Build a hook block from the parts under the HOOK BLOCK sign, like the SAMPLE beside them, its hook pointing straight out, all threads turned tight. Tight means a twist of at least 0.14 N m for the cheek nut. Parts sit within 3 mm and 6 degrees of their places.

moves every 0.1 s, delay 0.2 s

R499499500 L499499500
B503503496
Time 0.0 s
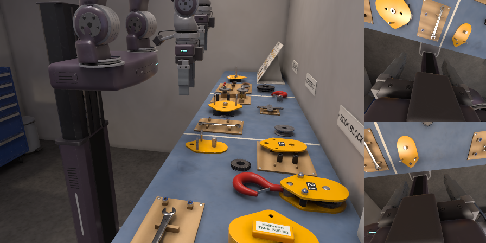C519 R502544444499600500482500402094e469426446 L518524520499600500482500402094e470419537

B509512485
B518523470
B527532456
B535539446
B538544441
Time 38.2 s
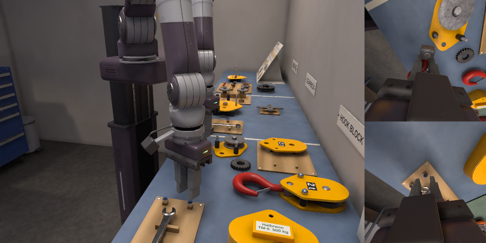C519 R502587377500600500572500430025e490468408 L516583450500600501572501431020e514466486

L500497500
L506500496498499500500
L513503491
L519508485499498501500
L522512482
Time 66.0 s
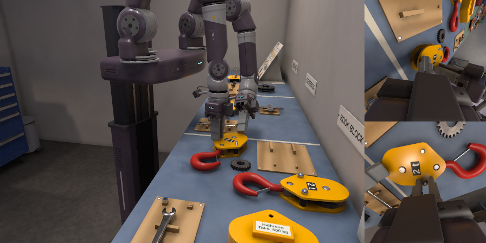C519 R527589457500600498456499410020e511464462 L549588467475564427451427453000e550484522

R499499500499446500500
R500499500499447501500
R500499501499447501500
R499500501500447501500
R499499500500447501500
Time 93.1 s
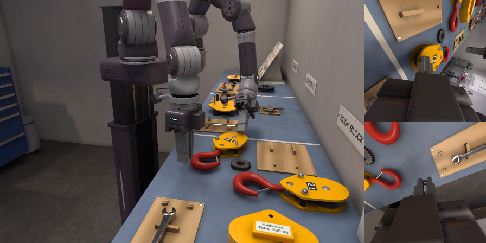C519 R501576397500600500454499411012e485460430 L549588467475564427451427453000e550485522

R509499512500481500500
R509499513500481500500
R510499512500482500500
R510499512500482500500
R509500512500481500500
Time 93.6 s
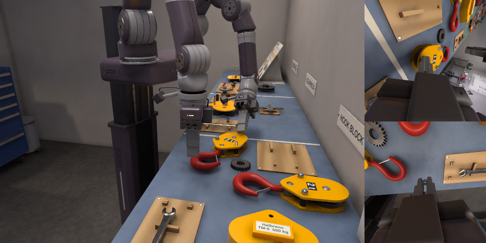C519 R506576403500600499489499401012e488459434 L549588467475564427451427453000e550485522

R509500512500481500500
R510499512501482500500
R510499513501481500500
R509500512500481500500
R509500512500482499500
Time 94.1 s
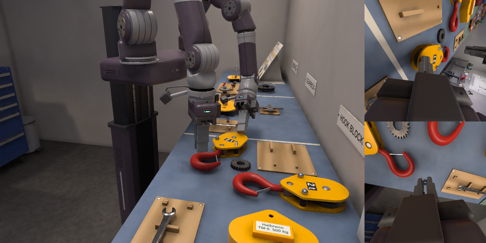C519 R512576409499600500524500403012e491458437 L549588467475564427451427453000e550485522

R510499512500482499500
R510499512500481500500
R509500512500481500500
R509500512500482500500
R509499513500482500500
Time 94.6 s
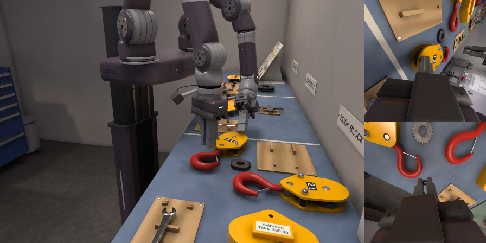C519 R517576416500600499556499417012e494457441 L549588467475564427451427453000e550485522

R509499513500481500500
R509500512500481500500
R510500511500482500500
R510499512500482500500
R509499512500481500500
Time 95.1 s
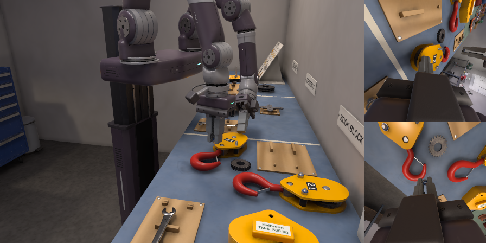C519 R522576422500600499582500442012e497457444 L549588467475564427451427453000e550485522

R509499512500481500500
R509499512501482500500
R509500512501482500500
R510500512500481500500
R510500512500481500500
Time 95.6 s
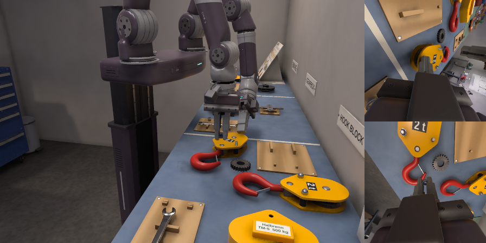C519 R527576429500600499597500474012e500457448 L549588467475563427451426453000e550485522

R509499512500482499500
R509500513500482499500
R509500513500481500500
R510500512500481500500
R509500511500482500500
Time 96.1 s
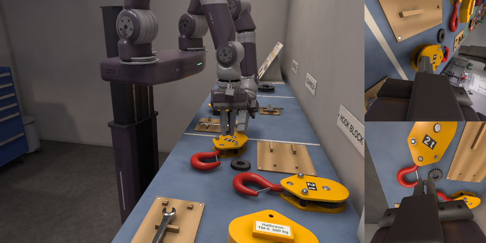C519 R532576435500600499600500510012e503457451 L549588467475563427451426453000e550485522

R509501512500481500500
R509501512500481500500
R509502512500482500500
R509503512500482500500
R509505512501482500500
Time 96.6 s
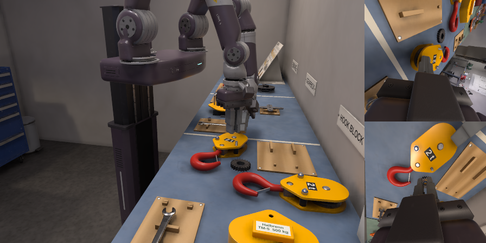C519 R538577441500600499590501544012e507458455 L549588467475563427451426453000e550485522

R506509508501488500500
R502511503
R500507500500499499500
hold
hold
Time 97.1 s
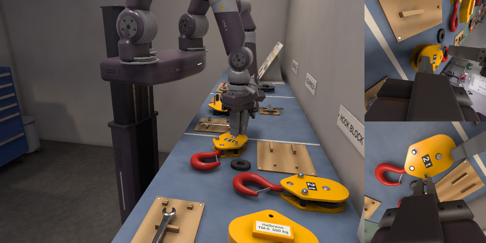C519 R541581445500600499578501562012e511461457 L549588467475563427451426453000e550485522

hold
R500506501500500501500
R501512501
R502512501
R501509501500500500500
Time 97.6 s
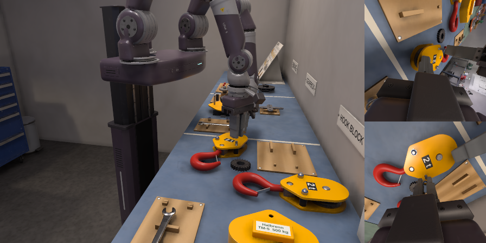C519 R541583446499600499578501562012e512463456 L549588467475563427451426453000e550485522

R499507501
R499506500
R499505500
R500505500
hold
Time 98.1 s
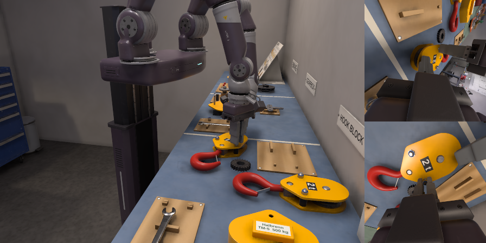C519 R541588446499600500578501562012e514467456 L549588467475563427451426453000e550485522

hold
R499502501500523500500
R499502501500545500500
R499501501500553500500
R500501501500554500500
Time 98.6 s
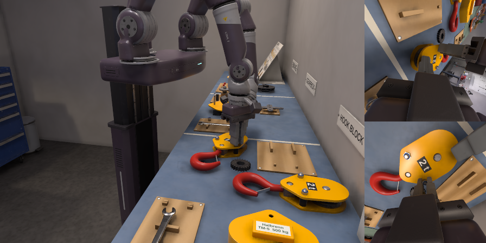C519 R541588446499600499590501543012e515468456 L549588467475563427451427453000e550485522

R500501501500554500500
R500501501500554499500
R500501501500555499500
R501501501500554500500
R501501501500554500500
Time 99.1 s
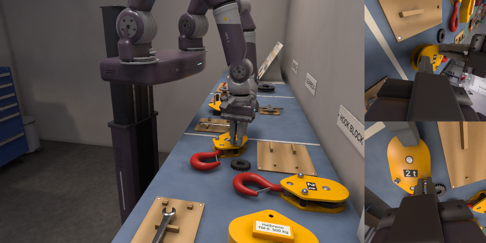C519 R541589446499600500585501447012e515468455 L549588467475564427451427453000e550485522

R501501500500554499500
R501501500500554499500
R501501500499554499500
R501501500499554499500
R501501500500554499500
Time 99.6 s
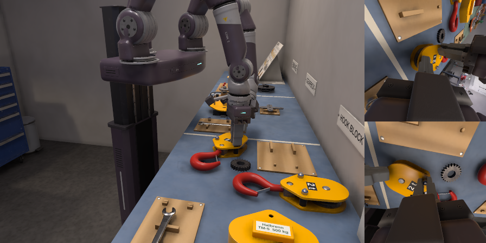C519 R541589446499600500501500400012e515468455 L549588467475563427451427453000e550485522

R501501499500554499500
R501501499500554500500
R501501499499554500500
R501501499499554499500
R501501499499555499500
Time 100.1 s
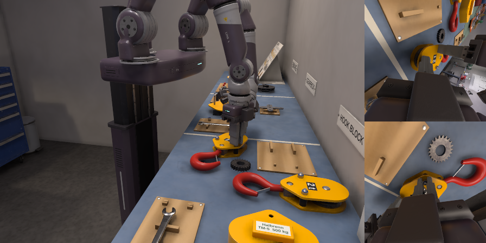C519 R541589446499600500416499446012e515468455 L549588467475563427451426453000e550485522

R501501499499555499500
R500501499499554499500
R500501499499554500500
R500501499500554500500
R500501499499554499500
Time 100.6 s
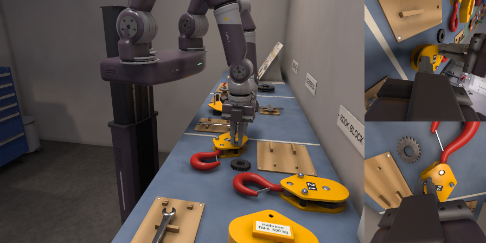C519 R541589446499600500409499542012e516468455 L549588467475563427451426453000e550485522

R499501499499554500500
R499500499500551500500
R499500499500531500500
R499500499499511500500
hold
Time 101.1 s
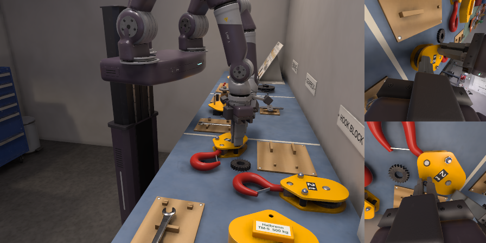C519 R542589446499600500481500598012e516468455 L549588467475563427451426453000e550485522

R499500500500501500500
hold
hold
R499500500500500500510
R499500500500500500508
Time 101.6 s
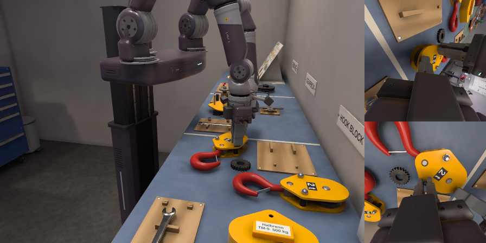C519 R542589446499600500486500599012e516468455 L549588467475563427451426453000e550485522

hold
hold
R500500500500496500500
R500500500500477500500
R499499500500458500500
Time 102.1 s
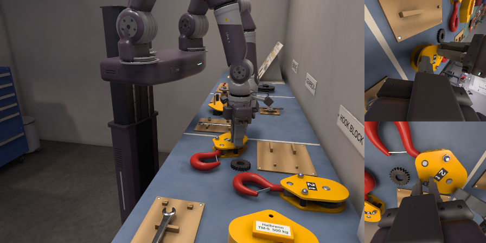C519 R541589446499600500485500599020e516468455 L549588467475563427451426453000e550485522

R499499500500449500500
R500499500500446500500
R499500501500446500500
R499500501500447500500
R499499500500447500500
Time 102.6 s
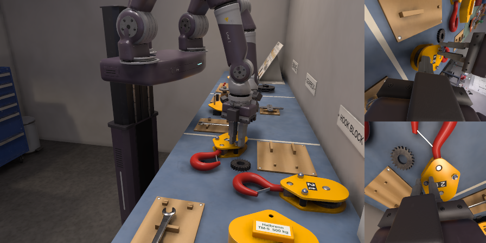C519 R542589446499600500417499556020e516468455 L549588467475563427451426453000e550485522

R499499500500446501500
R500499500500446501500
R500499501500446500500
R499499501501447500500
R499500500500447500500
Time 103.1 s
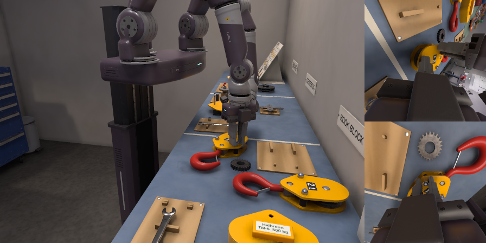C519 R542589446499600499408499460020e517467455 L549588467475563427451426453000e550485522

R499500500500446500500
R500499500500446501500
R500499500500447501500e499500501
R499499501500447500500
R499499501500446500500
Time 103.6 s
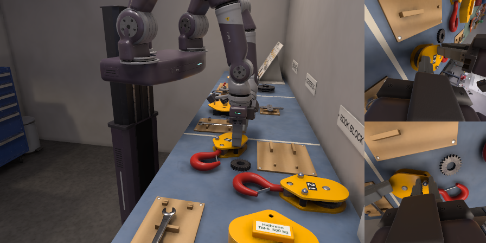C519 R542589446499600500485500401020e517467455 L549588467475563427451426453000e550485522

R500499500500447500500
R500500500500447500500
R499500500500446500500
R499499500500446500500
R499499501500447500500
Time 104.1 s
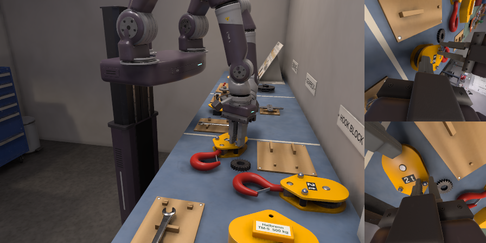C519 R542589446499600500576500435020e517467455 L549588467475563427451426453000e550485522

R499499501500447500500
R499499500500447500500
R500499500500447500500
R500500500500450500500
R499500501500469500500
